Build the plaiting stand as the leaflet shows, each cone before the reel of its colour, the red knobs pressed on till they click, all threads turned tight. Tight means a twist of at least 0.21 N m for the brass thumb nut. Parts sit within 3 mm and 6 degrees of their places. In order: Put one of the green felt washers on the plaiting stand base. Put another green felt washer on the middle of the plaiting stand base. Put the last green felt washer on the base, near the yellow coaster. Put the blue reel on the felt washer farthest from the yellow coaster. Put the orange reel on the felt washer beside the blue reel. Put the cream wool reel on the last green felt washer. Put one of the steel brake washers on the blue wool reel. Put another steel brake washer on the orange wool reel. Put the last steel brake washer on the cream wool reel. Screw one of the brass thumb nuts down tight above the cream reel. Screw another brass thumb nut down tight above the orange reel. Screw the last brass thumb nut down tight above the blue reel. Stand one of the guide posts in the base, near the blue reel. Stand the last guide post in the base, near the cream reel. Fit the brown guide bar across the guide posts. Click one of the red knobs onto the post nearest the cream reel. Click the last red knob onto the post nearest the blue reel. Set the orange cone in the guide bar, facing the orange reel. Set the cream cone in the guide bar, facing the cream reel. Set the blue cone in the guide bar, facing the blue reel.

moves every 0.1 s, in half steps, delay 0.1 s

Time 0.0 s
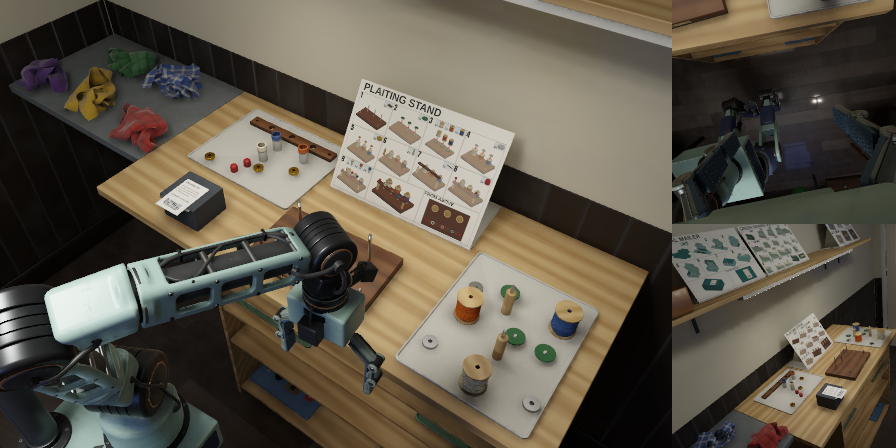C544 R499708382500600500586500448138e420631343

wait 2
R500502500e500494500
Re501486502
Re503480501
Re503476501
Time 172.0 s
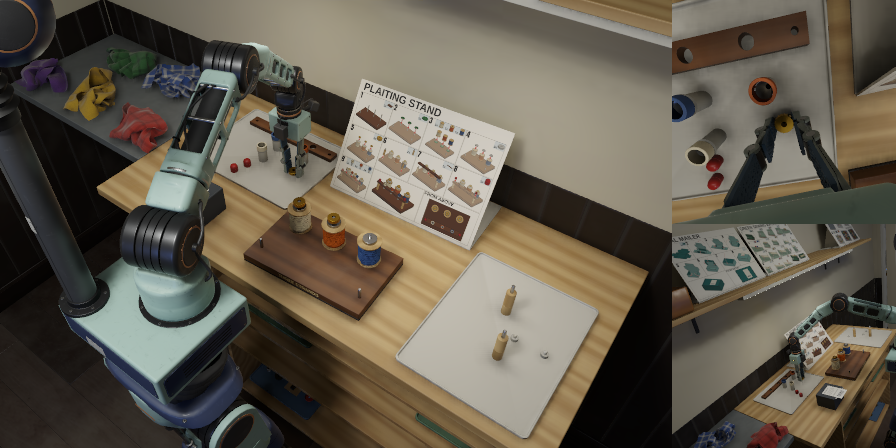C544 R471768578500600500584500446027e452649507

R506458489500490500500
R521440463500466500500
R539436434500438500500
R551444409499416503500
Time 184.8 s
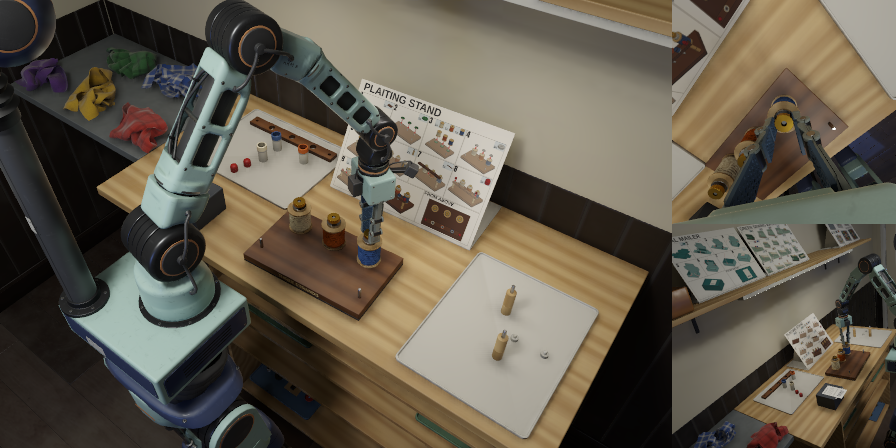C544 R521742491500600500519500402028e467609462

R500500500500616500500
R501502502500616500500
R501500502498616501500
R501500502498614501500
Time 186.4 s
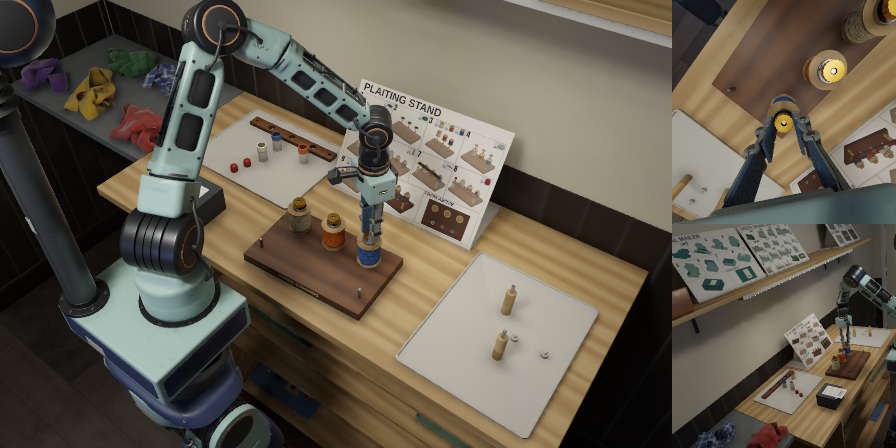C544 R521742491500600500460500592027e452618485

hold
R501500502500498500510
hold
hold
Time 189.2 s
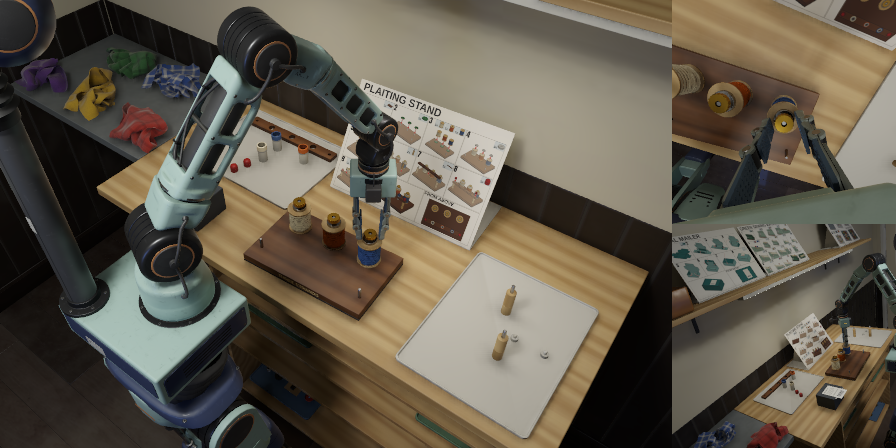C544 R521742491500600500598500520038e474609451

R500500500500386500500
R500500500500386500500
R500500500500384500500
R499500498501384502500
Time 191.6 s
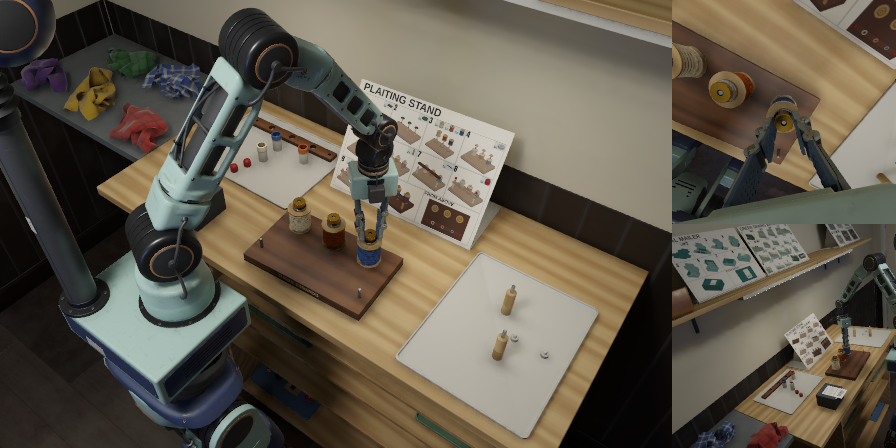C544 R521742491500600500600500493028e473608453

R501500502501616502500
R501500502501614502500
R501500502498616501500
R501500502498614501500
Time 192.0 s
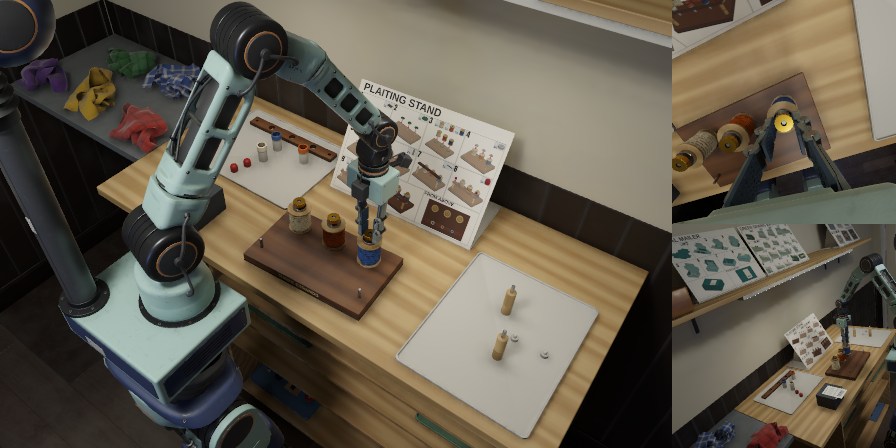C544 R521742491499600500559500419028e469609459

R501500502500616500500
R501500502499614498500
R501500502499616498500
R501500502500616500500
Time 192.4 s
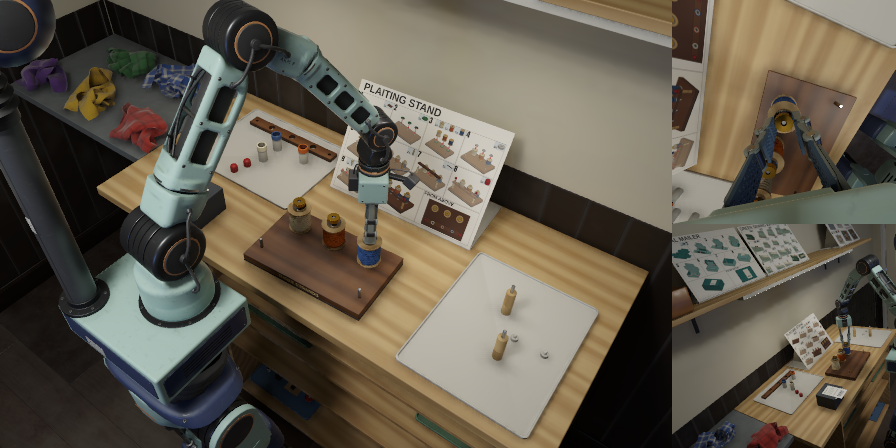C544 R521742491500600500487500401028e466609463

R501500502500616500500
R500500500498616501500
R500500500498618501500
R500500500498614501500
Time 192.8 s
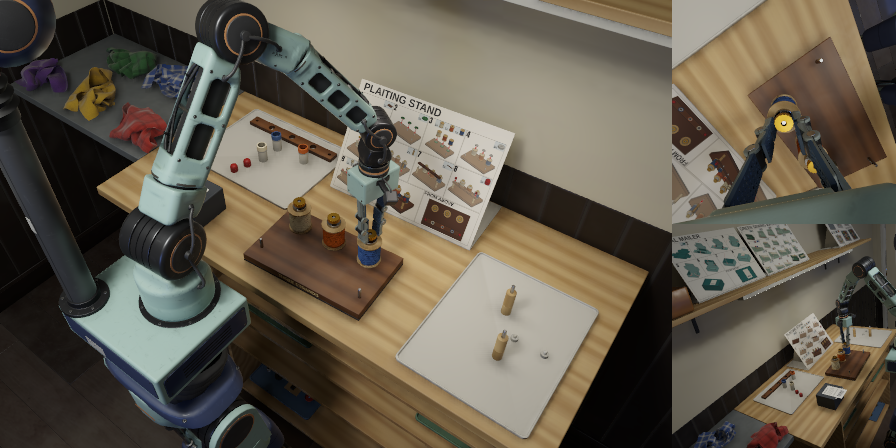C544 R521742491499600501415500447028e462610470

R500500500498614501500
R500500500498616501500
R500500500498616501500
R500502500498614501500
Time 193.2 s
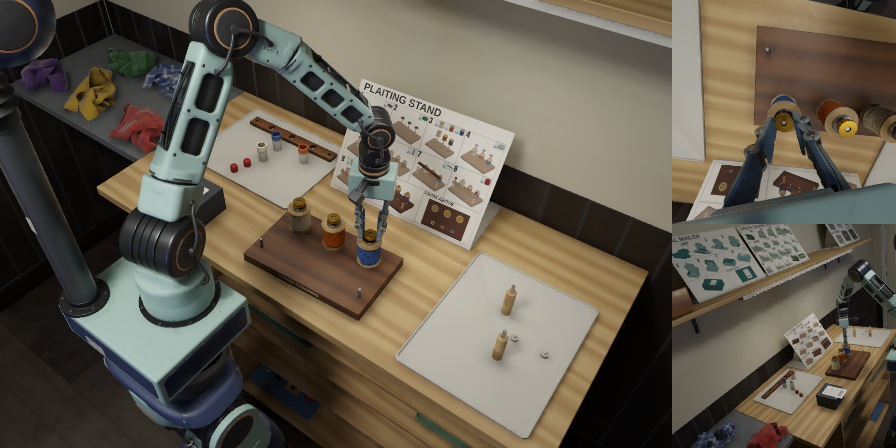C544 R521742491500600501405499530028e457613476

R500502500498618501500
R500502500498608501500
R498500501497568499500
hold
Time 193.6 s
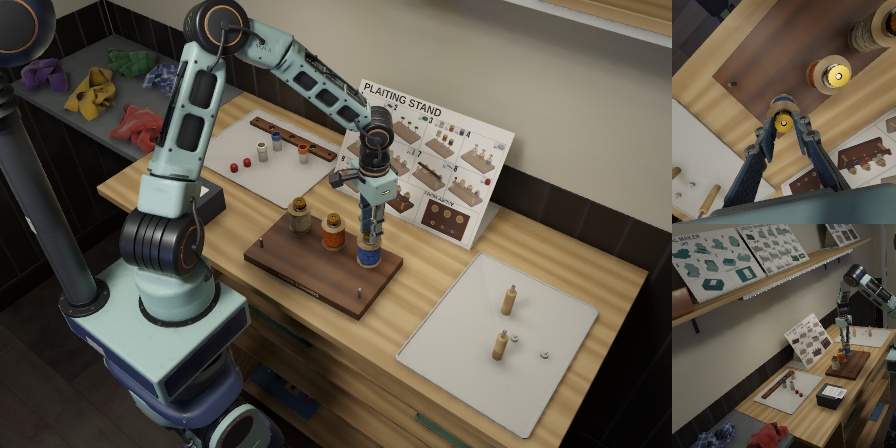C544 R521742491500600500459499591028e452618485

R498500501500502500500
hold
hold
R500500500500500500510
hold
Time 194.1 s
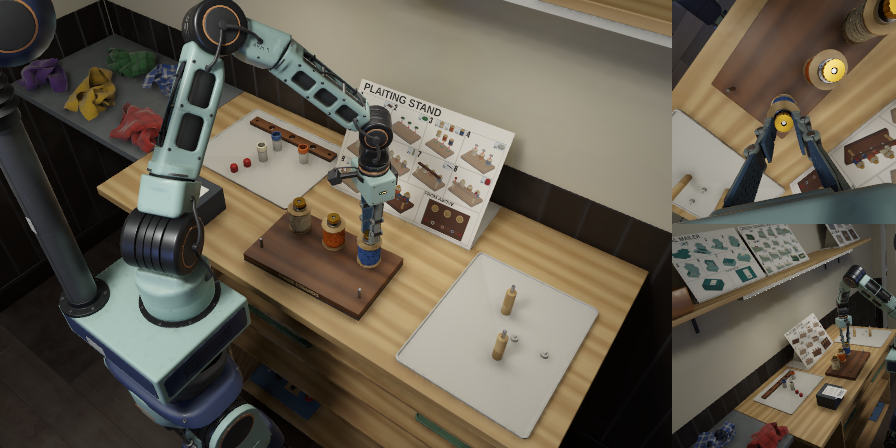C544 R521742491500600500460500592028e452618485

hold
R500500500
R500500500500492500500
R500502500500450500500
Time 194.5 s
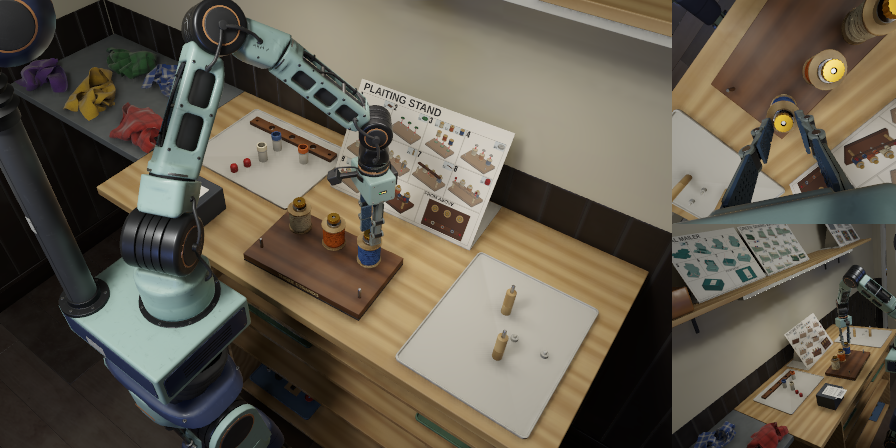C544 R521742492500600500460500592038e452618485

R500502500500408500500
R500498500500390500500
R500498500500384500500
R500500500501384502500
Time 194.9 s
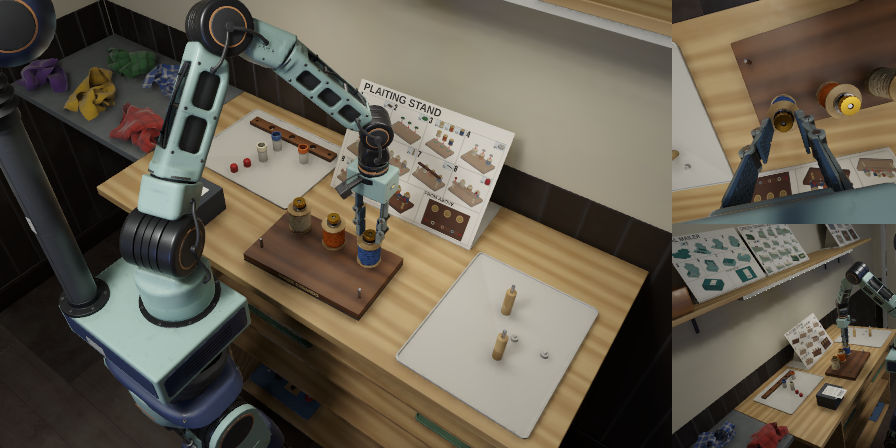C544 R520742492500600500411500546038e455615480

R502500499501384502500
R500500500502386499500
R500498500502384499500
R499500498500382500500
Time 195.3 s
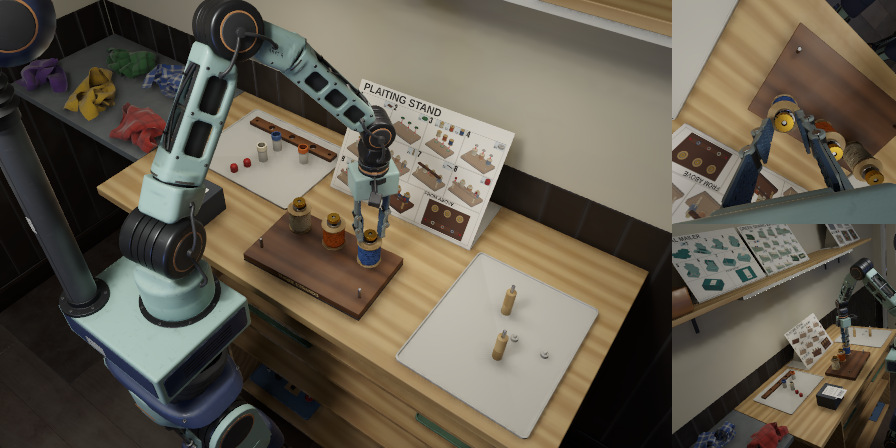C544 R521742492500600500408500462038e460612473

R500500500500384500500
R500500500501384502500
R500500500501384502500
R500500500502384499500
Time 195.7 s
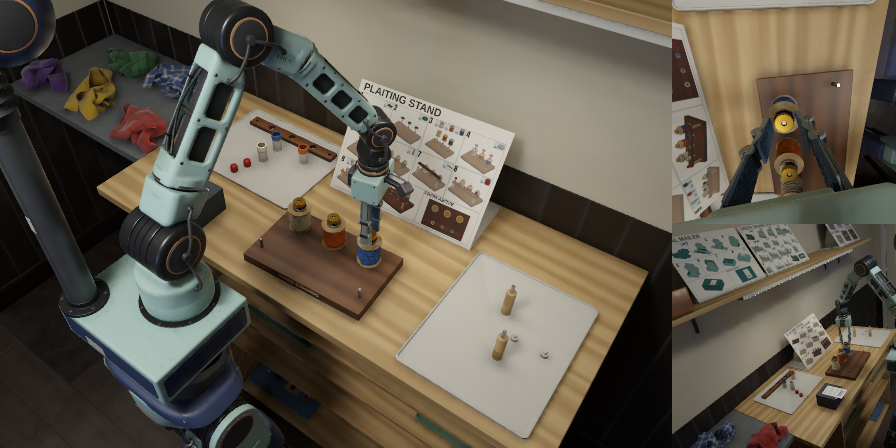C544 R521742491500600500470500405038e464610466

R500500500502384499500
R500500500500384500500
R500500500500384500500
R500500500500384500500
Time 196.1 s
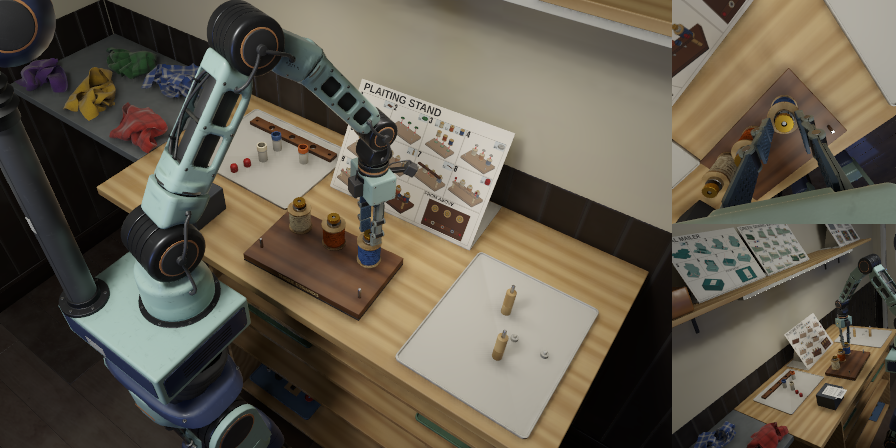C544 R521742491500600500563500422038e469609458

R499500498500384500500
R500500500500384500500
R500500500500386500500
R500500500500384500500
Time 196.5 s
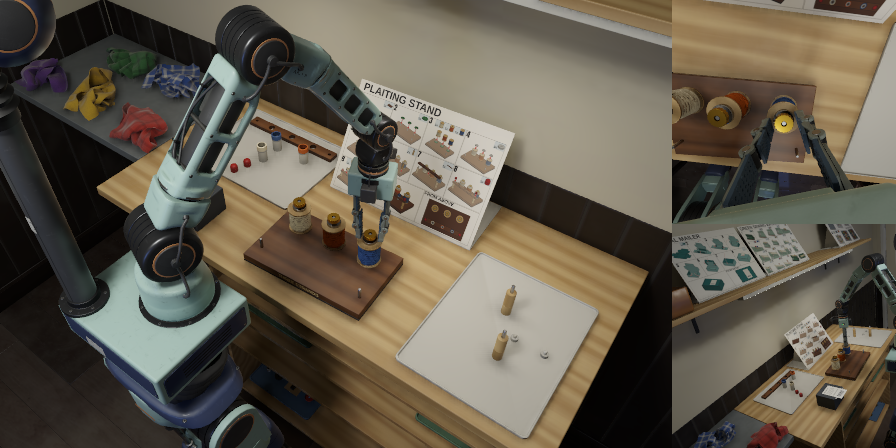C544 R521742491500600500600500498038e474609453

R500500500501384502500
R500500500501386502500
R500500500502386499500
R500500500502384499500
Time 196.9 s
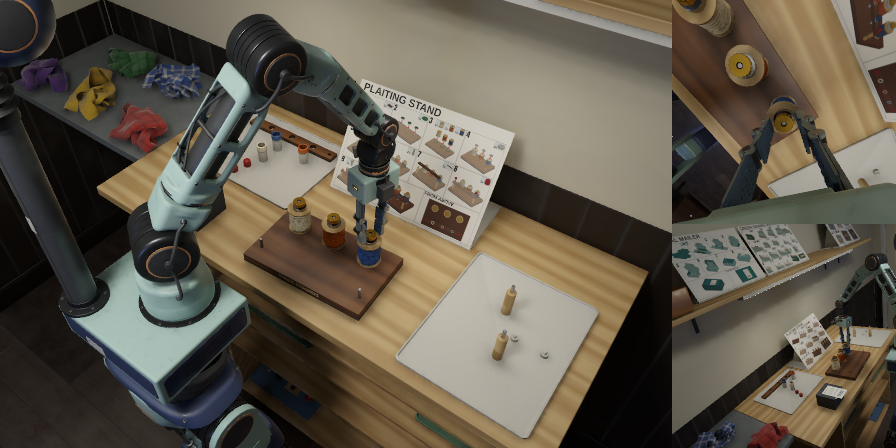C544 R521742491500600500565500576038e478610446

R499500498500386500500
R500500500500386500500
R500500500500386500500
R500500500502386499500
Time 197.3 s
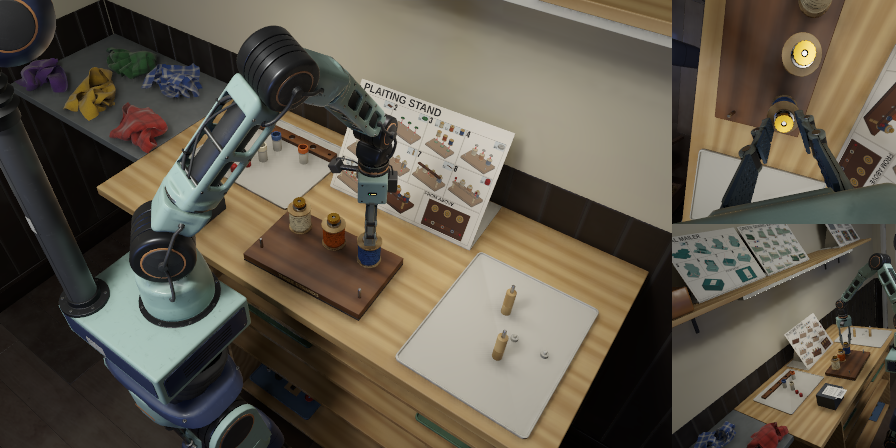C544 R521742491500600500495500600038e482611442

R500500500502392499484
R500500500500432500500
hold
hold
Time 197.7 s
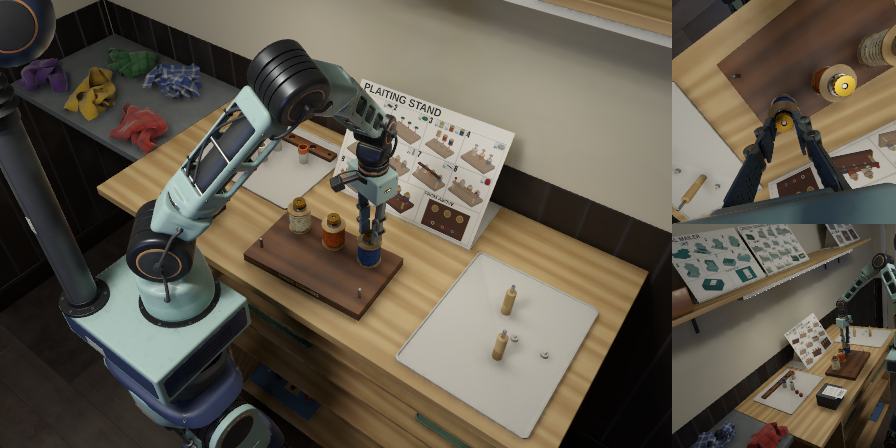C544 R521742491500600500437500578028e486613436

hold
hold
R500502500500500500492
hold
hold
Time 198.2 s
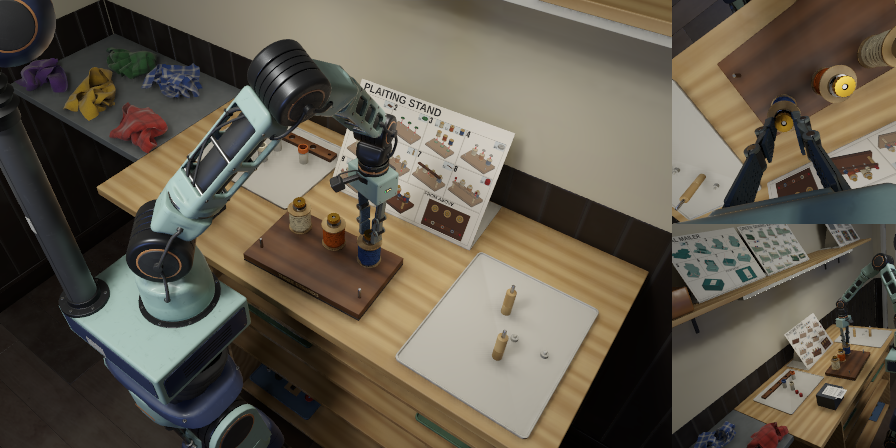C544 R521742491500600500438500578027e486613436

hold
hold
R500502500500544500500
R500502500500588500500
R500502500500606500500
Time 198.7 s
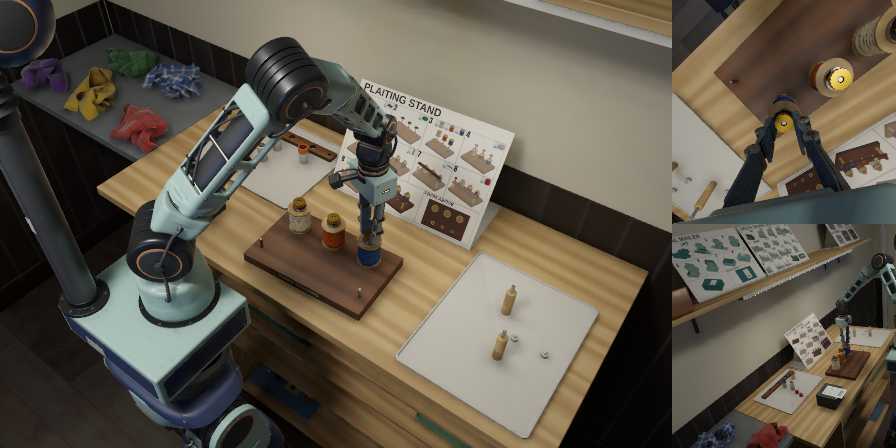C544 R521742491500600500456500590027e485613437

R500502500500604500500
R500502500500606500500
R500502500500606500500
R500502500500604500500
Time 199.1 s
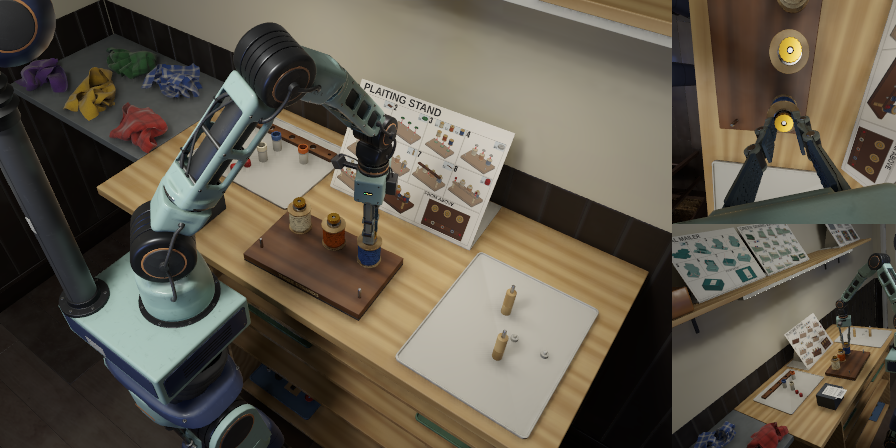C544 R521742491500600500542500591027e479610444

R500502500500606500500
R500502500498606501500
R500502500498604501500
R500502500498606501500
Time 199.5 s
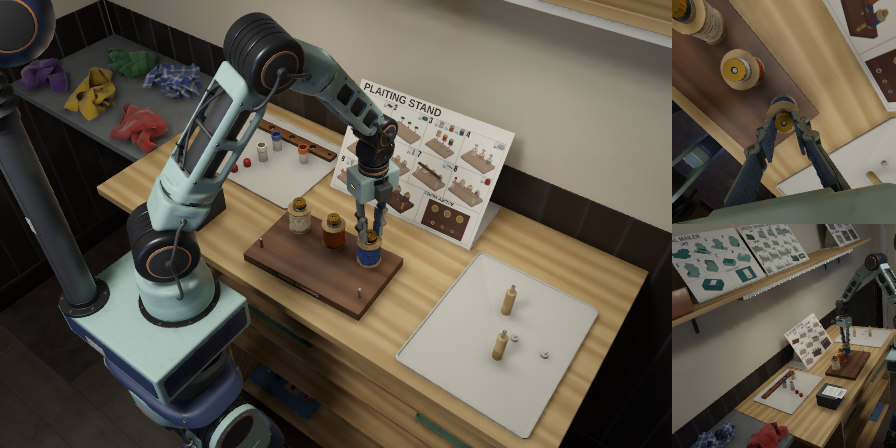C544 R521742491500600500590500543027e476609448

R500502500500606500500
R500502500500604500500
R500502500498604501500
R500502500498604501500
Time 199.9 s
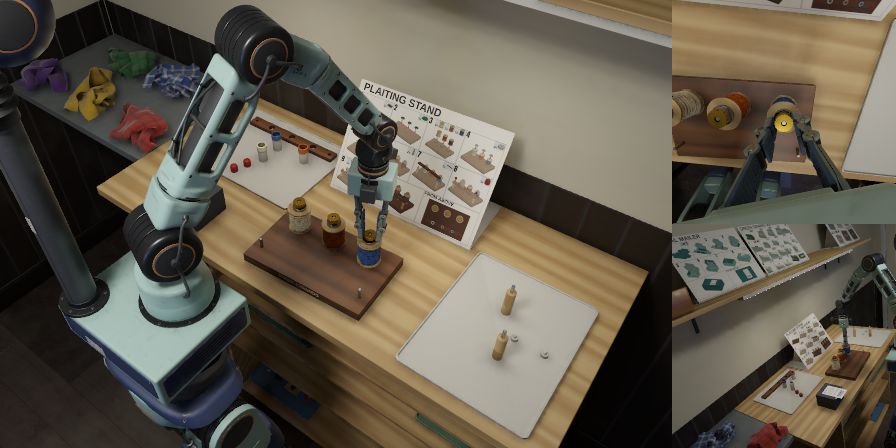C544 R521742491500600500590500456027e471608456

R500502500500604500500
R500502500500606500500
R501502502500604500500
R501502502500604500500
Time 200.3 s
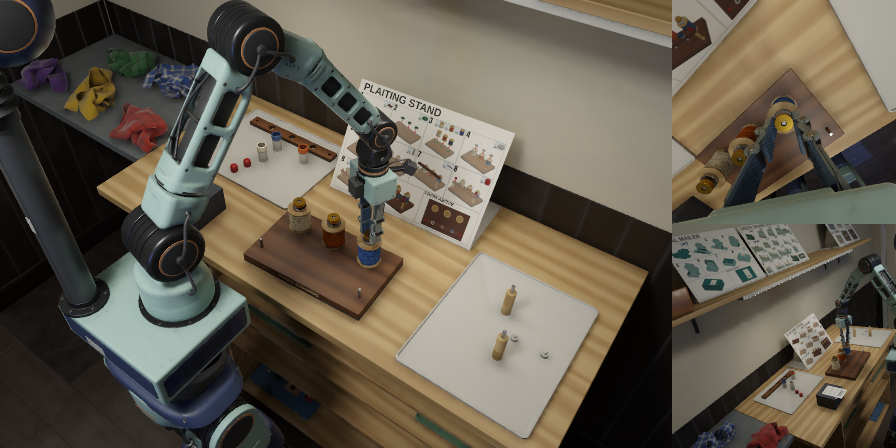C544 R521742491500600500532500405027e468609461

R501502502500606500500
R501502502500606500500
R501502502500606500500
R501502502498606501500
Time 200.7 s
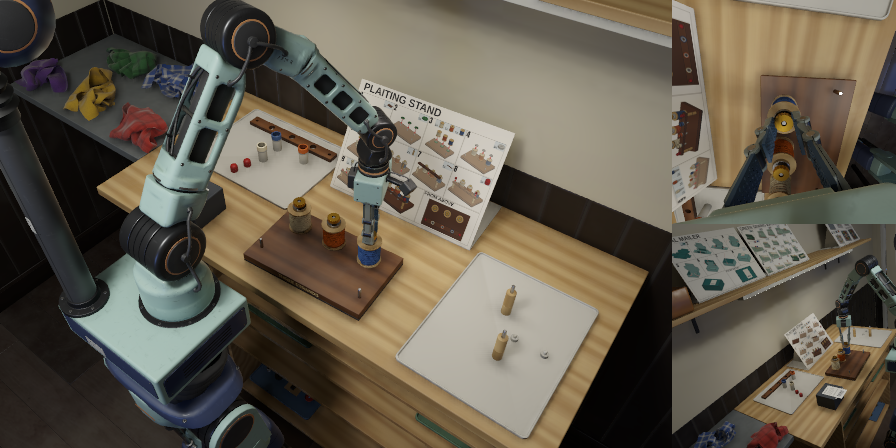C544 R521742491500600501464500407027e465609465

R501502502498606501500
R501502502500604500500
R500502500500606500500
R501502502498604501500
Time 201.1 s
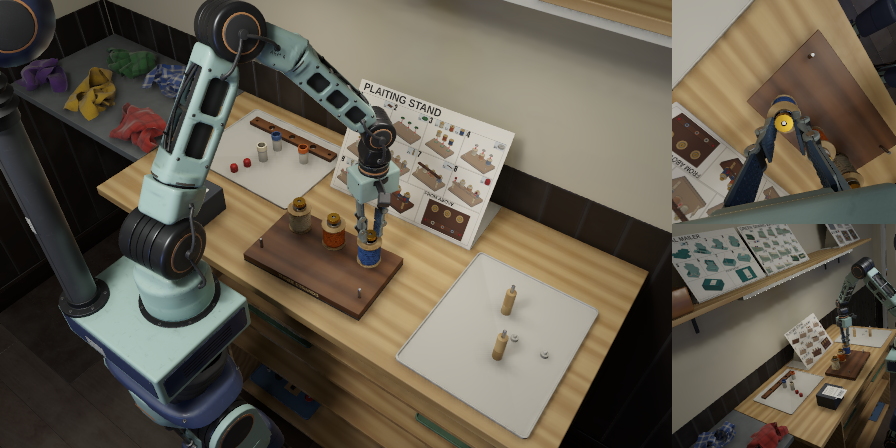C544 R521742491500600501408500461027e461611471

R501502502498600501500
R501502502500574500500
R501502502500546500500
R501502502500532500500
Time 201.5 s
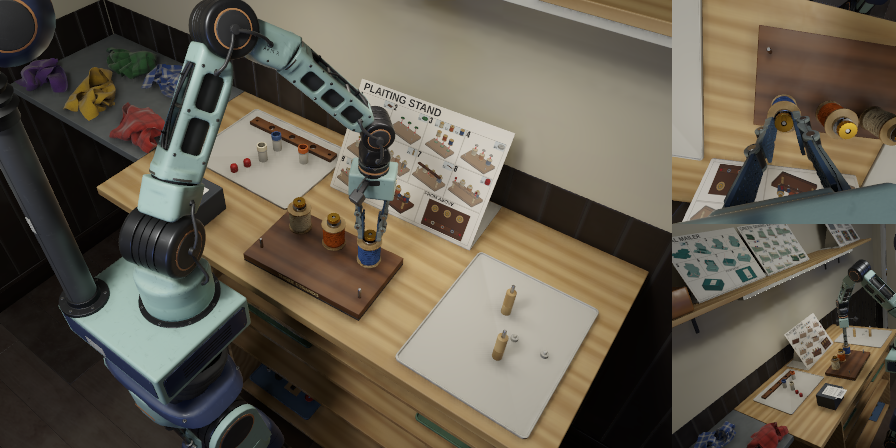C544 R521742491500600501403499522027e457613477

R501502502500528500500
R501502502500522500500
R501502502500514500500
R501502502500510500500
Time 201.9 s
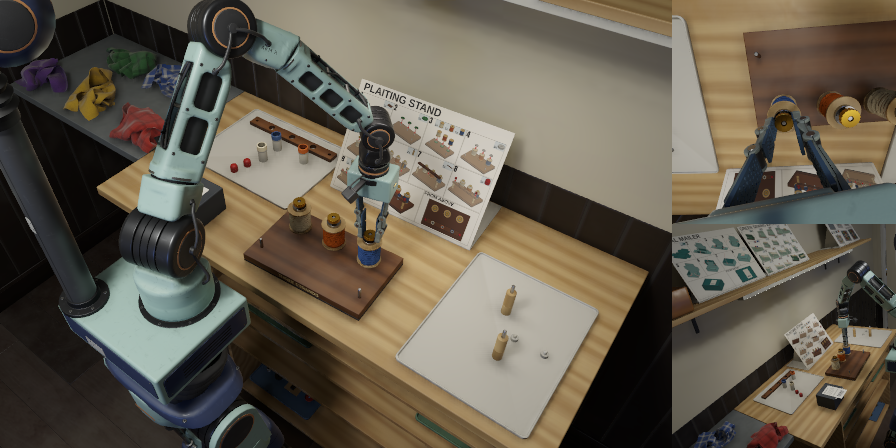C544 R521742491500600500408499539027e456614478

R500500500500496500500
hold
hold
hold
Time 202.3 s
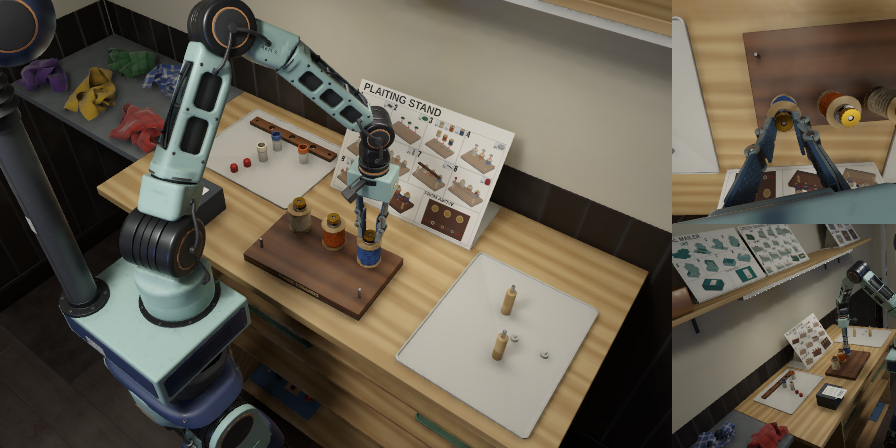C544 R521742491500600500408500539027e456614478

hold
R500500500500498500513
hold
R500500500500500500500
hold
R502490499500498500500
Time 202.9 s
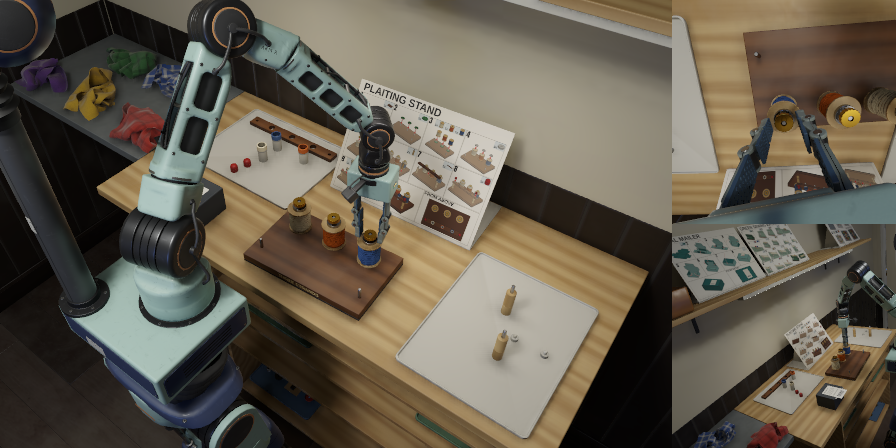C544 R521742491500600500408500539040e456614478

R504474498500496500500
R522464491500482500500
R553462476500456500500
R584474462500434500495
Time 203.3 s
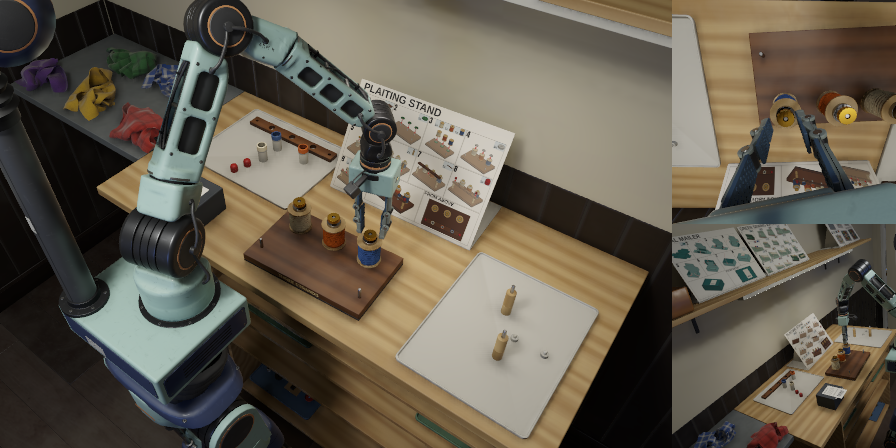C544 R524737490500600500404500529040e458612475

R602492453500418500500
R609504450500410500500
R611506449500408500500
R613506448502408499500
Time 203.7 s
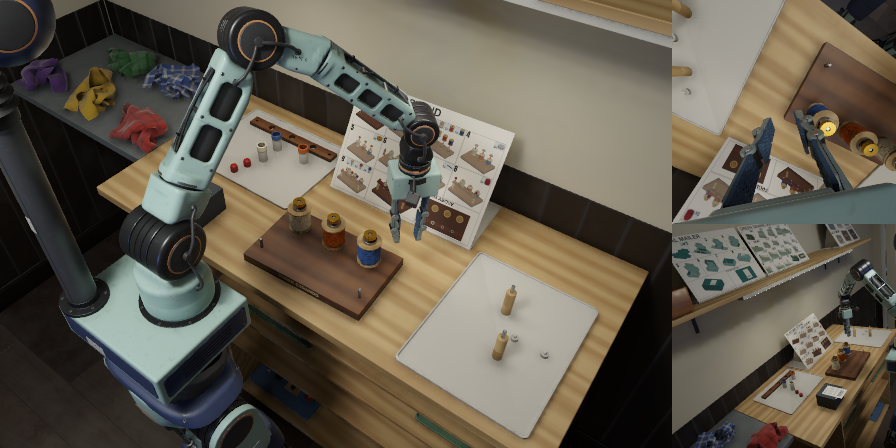C544 R543735481499600500403499476035e471616470

R613508448502408499500
R611508449501408497500
R611506449501406497500
R607506450501412497500
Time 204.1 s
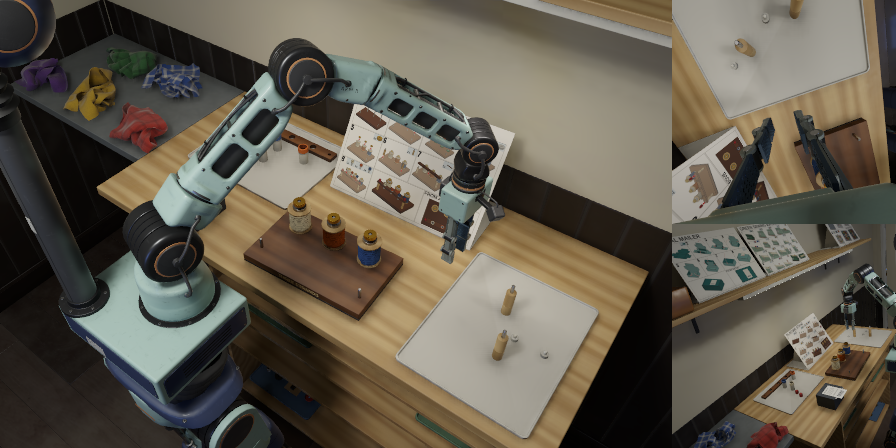C544 R570736469499600500448499415035e494629458

R602508455501416497500
R588512461502426499500
R571516468502442499500
R550520479501462497500
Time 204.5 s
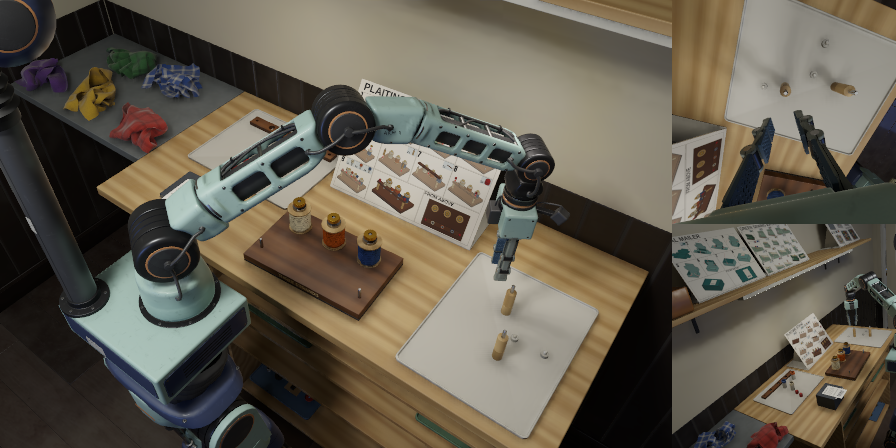C544 R589738460499600500499500400035e506642450

R525524492501480497500
R508520499
hold
R501502502499500498500
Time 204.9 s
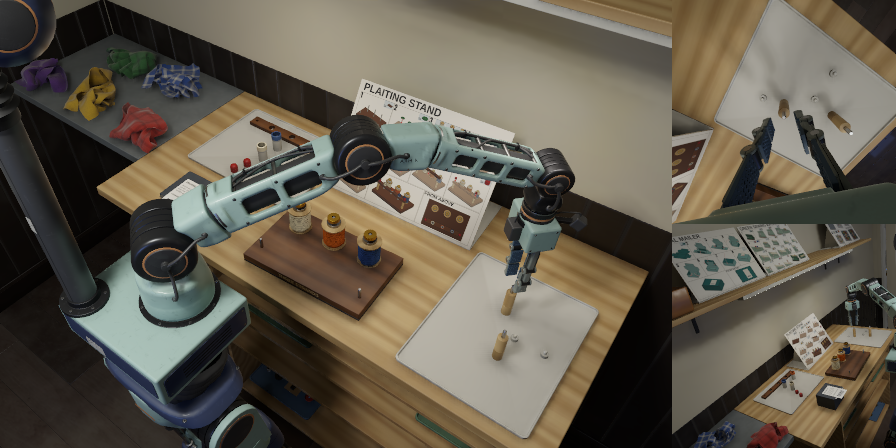C544 R596743457499600500518501402035e511651447

hold
hold
R499520498
R499540498
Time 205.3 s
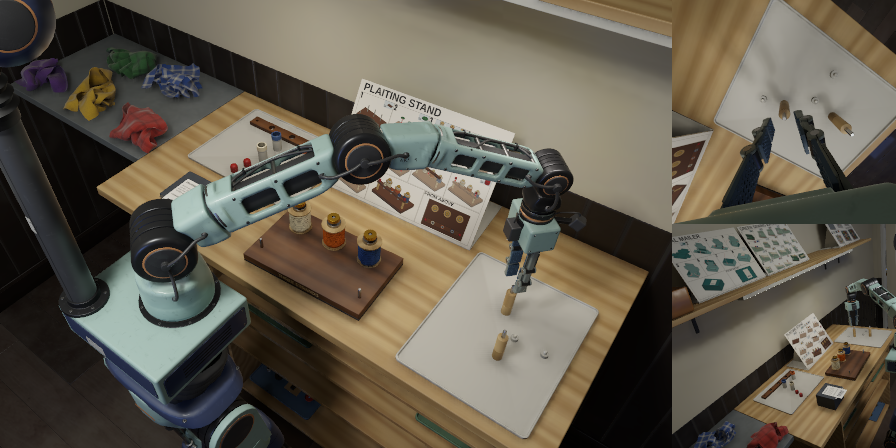C544 R596743457500600500518500402035e511651447

R498554501
R501552502
R500542500
R500528500
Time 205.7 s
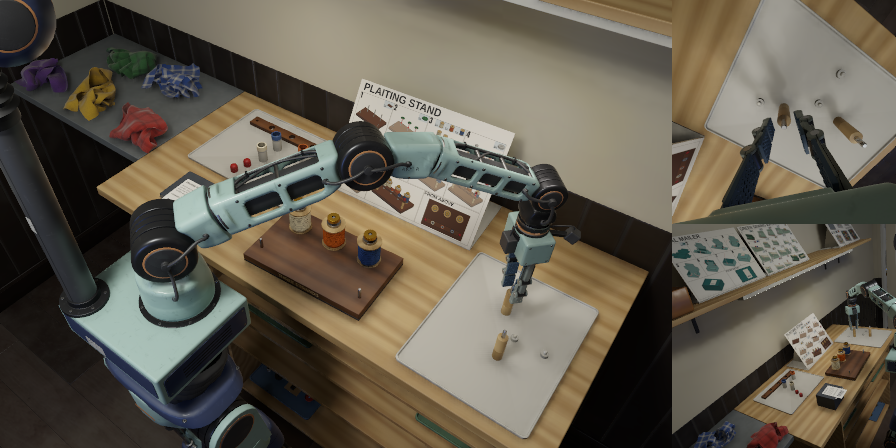C544 R595753457499600500518500402035e513655448

R500512500
hold
hold
R500500500
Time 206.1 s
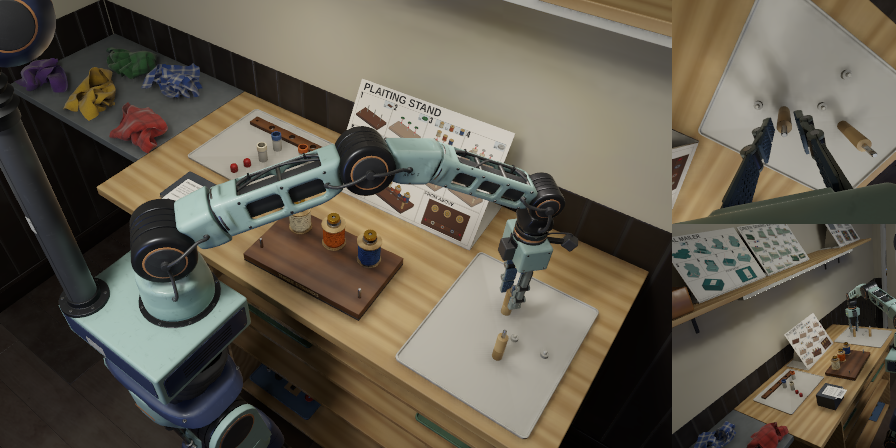C544 R595756457500600500518500402035e513657448

R500500500500500500480
hold
hold
hold
hold
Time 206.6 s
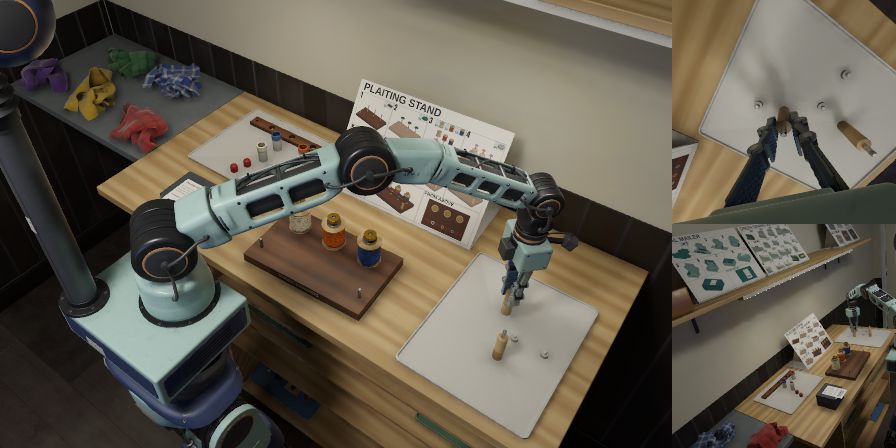C544 R595756457500600500518500402021e513657448

hold
R500496500500500500493
R497480499500500500504
R487460501
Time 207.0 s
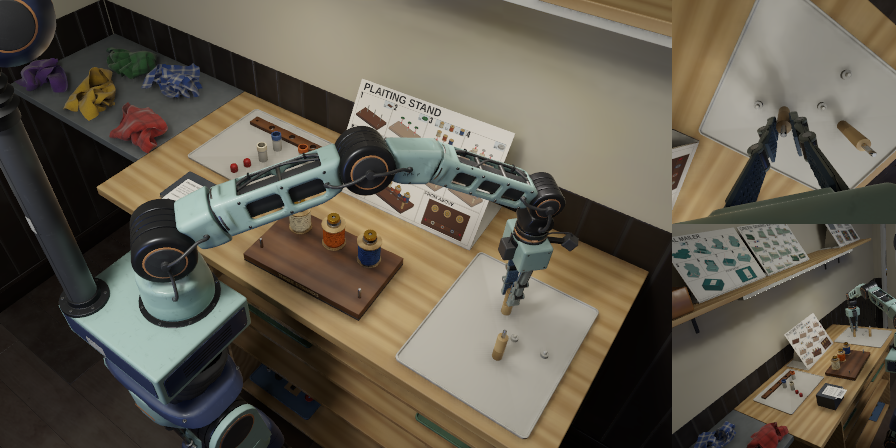C544 R595756457500600500518500402020e513657448

R457448505
R421448507500502500500
R390458507498504501500
R376470509499504503500
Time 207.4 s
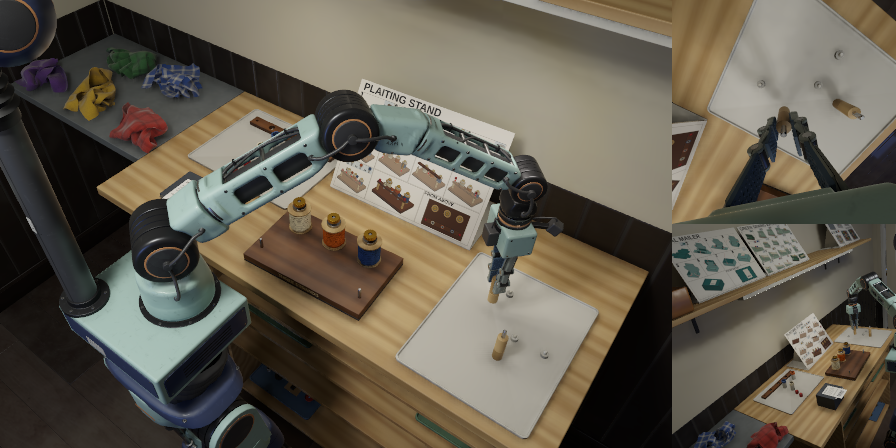C544 R584745458501600500517500401020e506641449

R368478510499504503500
R369480510499506503500
R369480510
R369480510500504504500
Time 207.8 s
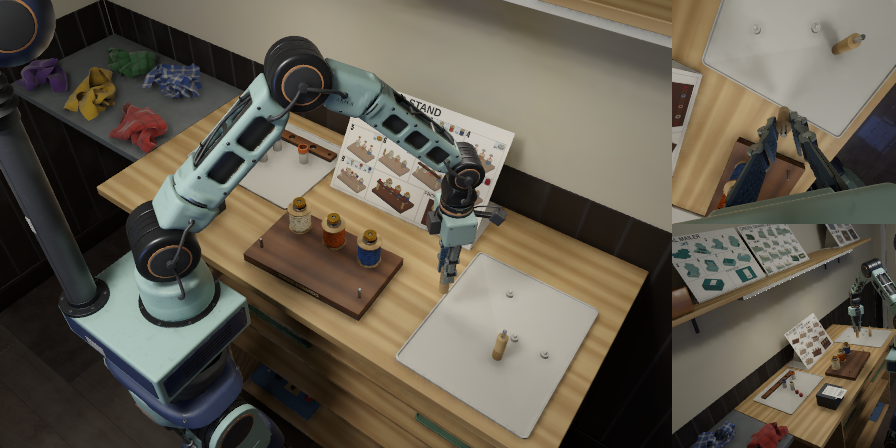C544 R555740460502600500513500401020e488619451

R371480509500506504500
R374480510
R387484509499504503500
R405490506499504503500
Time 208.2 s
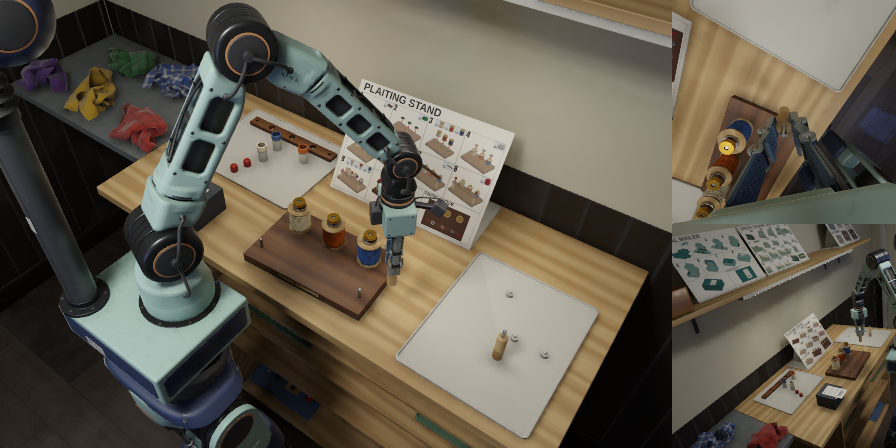C544 R528736462501600500510500401020e469605449

R431504505
R454512504499502503500
R475518502
R492516501
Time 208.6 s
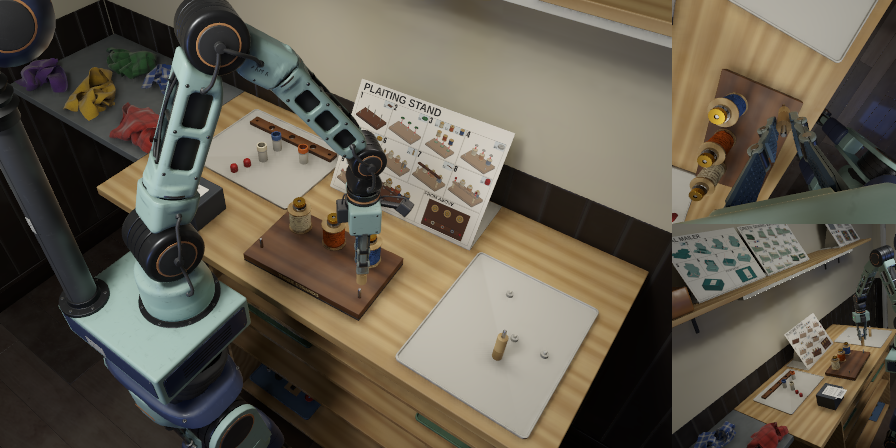C544 R514737463500600500508500400020e459600447

R500510500
hold
hold
hold
R500512500
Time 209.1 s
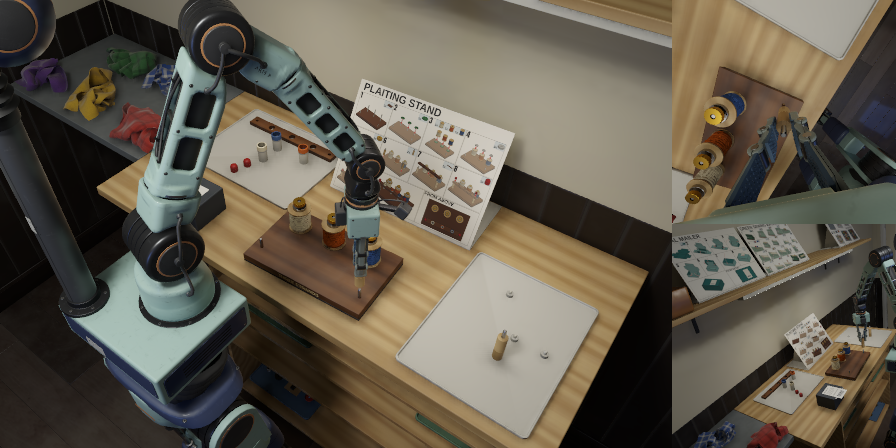C544 R514739463500600500508500400020e460601448

R502526499503500501500
R503528501
R500526500
R500526500
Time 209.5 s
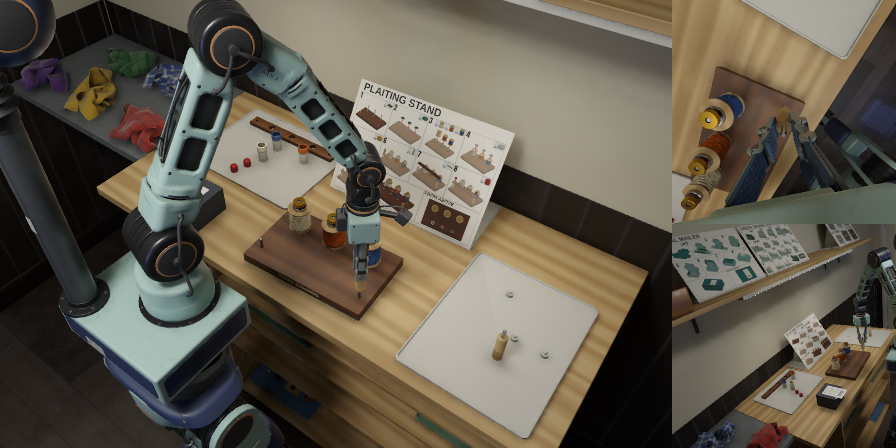C544 R514743463499600501508501400020e464602449

R500530500
R500528500
R500522500
R500512500
